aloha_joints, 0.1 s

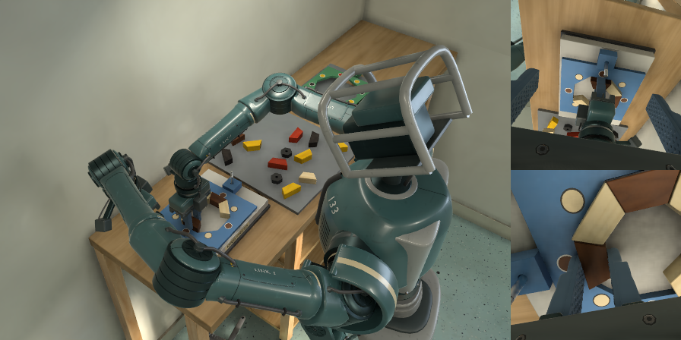R joints 98 10 -110 77 -77 73 76, 500 -12 65, -1 1 -100, -22 -98 -1, 25. L joints 128 32 -126 80 -41 78 109, 510 157 255, -7 -28 -96, 97 -26 0, 110. Torso joints 404. Base. Camera 6 758 1139, 27 -66 -70, -93 -38 0
[2.226, 0.550, -2.197, 1.388, -0.709, 1.363, 1.895, 1.00, 1.706, 0.176, -1.923, 1.344, -1.349, 1.281, 1.333, 0.22, 0.404, 0.000, 0.000, 0.000]

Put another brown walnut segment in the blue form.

[2.225, 0.550, -2.197, 1.387, -0.709, 1.363, 1.894, 1.00, 1.699, 0.167, -1.923, 1.327, -1.350, 1.280, 1.326, 0.00, 0.404, 0.000, 0.000, 0.000]
